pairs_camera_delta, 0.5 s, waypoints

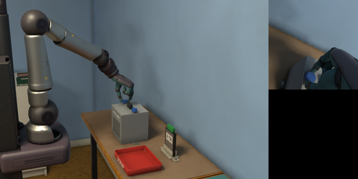R -43 48 1526, -2 96 29, 99 -1 11, 9, tips 16 31 124, 15 64 125, 6 45 63, -10 43 56, -22 42 51. Camera 1493, 1 -96 -29

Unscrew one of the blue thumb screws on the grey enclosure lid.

position x=+0 y=+0 z=-1 rotation rx=+0.5 ry=-33.2 rz=-10.1 grip=-9 thumb thumb_x=+1 thumb_y=+26 thumb_z=-10 index index_x=+5 index_y=-26 index_z=-11 middle middle_x=+0 middle_y=-1 middle_z=+0 ring ring_x=+0 ring_y=-1 ring_z=-1 little little_x=+0 little_y=+0 little_z=+0
